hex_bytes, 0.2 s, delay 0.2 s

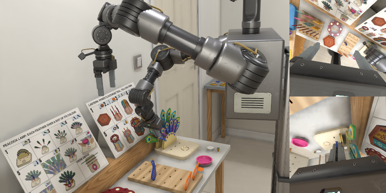R 25 684 1536, 29 87 40, -81 0 58, 4. L -169 327 1201, 0 100 0, 27 0 96, 110. Base. Camera 1571, -2 29 96, 100 6 0

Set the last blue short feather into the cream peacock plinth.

7E885082E800800800FFF800800800800800800000800800800
